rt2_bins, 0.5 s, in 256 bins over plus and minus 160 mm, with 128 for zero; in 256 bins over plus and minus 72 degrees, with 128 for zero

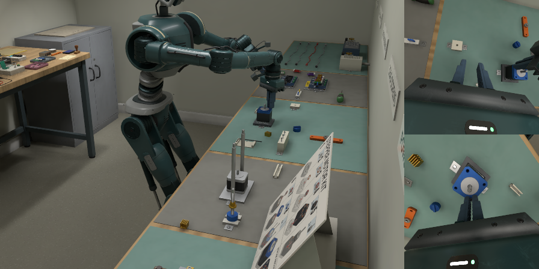R 511 20 81, 0 0 -100, -77 64 0, 6. L 473 198 148, 67 -6 -74, -10 -100 0, 26. Base. Camera 820 -1769 714, -30 87 -40, 94 33 0

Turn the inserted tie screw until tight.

0 128 128 128 128 128 87 254 128 128 128 128 128 128 194 128 128 128
